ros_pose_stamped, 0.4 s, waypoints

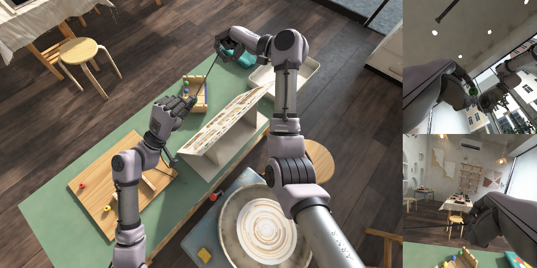R 722 -54 354, 10 66 -75, 75 44 49, 0, tips 15 38 108, 21 50 110, 5 44 67, -12 41 60, -27 39 54. L 536 27 360, 74 -68 0, 0 0 -100, 8, tips 14 -29 124, 22 -59 125, 5 -45 63, -12 -42 56, -28 -40 51. Base. Head 0 65. Camera 221 -1 806, 43 0 -90, 0 -100 0
right_pose: {position: {x: 0.7220, y: -0.0537, z: 0.3540}, orientation: {x: -0.403, y: -0.843, z: -0.341, w: 0.106}}
right_gripper: {position: 0.0000}
right_thumb: {thumb_x: 0.0151, thumb_y: 0.0383, thumb_z: 0.1085}
right_index: {index_x: 0.0211, index_y: 0.0502, index_z: 0.1096}
right_middle: {middle_x: 0.0050, middle_y: 0.0437, middle_z: 0.0668}
right_ring: {ring_x: -0.0115, ring_y: 0.0409, ring_z: 0.0597}
right_little: {little_x: -0.0274, little_y: 0.0386, little_z: 0.0537}
left_pose: {position: {x: 0.5356, y: 0.0273, z: 0.3600}, orientation: {x: -0.285, y: 0.646, z: -0.648, w: 0.284}}
left_gripper: {position: 0.0077}
left_thumb: {thumb_x: 0.0145, thumb_y: -0.0292, thumb_z: 0.1238}
left_index: {index_x: 0.0215, index_y: -0.0592, index_z: 0.1254}
left_middle: {middle_x: 0.0050, middle_y: -0.0447, middle_z: 0.0629}
left_ring: {ring_x: -0.0117, ring_y: -0.0422, ring_z: 0.0559}
left_little: {little_x: -0.0277, little_y: -0.0398, little_z: 0.0513}
base: {forward: 0.0000, left: 0.0000, turn_left: 0.000}
head: {pan: 0.000, tilt: 1.128}

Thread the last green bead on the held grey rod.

right_pose: {position: {x: 0.7223, y: -0.0527, z: 0.3543}, orientation: {x: -0.403, y: -0.842, z: -0.341, w: 0.106}}
right_thumb: {thumb_x: 0.0176, thumb_y: 0.0421, thumb_z: 0.1072}
right_index: {index_x: 0.0212, index_y: 0.0464, index_z: 0.1074}
right_middle: {middle_x: 0.0050, middle_y: 0.0437, middle_z: 0.0667}
right_ring: {ring_x: -0.0114, ring_y: 0.0410, ring_z: 0.0597}
right_little: {little_x: -0.0272, little_y: 0.0387, little_z: 0.0537}
left_pose: {position: {x: 0.5573, y: 0.0180, z: 0.3607}, orientation: {x: -0.285, y: 0.647, z: -0.647, w: 0.284}}
left_gripper: {position: 0.0000}
left_thumb: {thumb_x: 0.0168, thumb_y: -0.0397, thumb_z: 0.1209}
left_index: {index_x: 0.0205, index_y: -0.0490, index_z: 0.1216}
left_middle: {middle_x: 0.0050, middle_y: -0.0448, middle_z: 0.0628}
left_ring: {ring_x: -0.0116, ring_y: -0.0423, ring_z: 0.0558}
left_little: {little_x: -0.0275, little_y: -0.0399, little_z: 0.0513}
base: {forward: 0.0000, left: 0.0001, turn_left: 0.000}
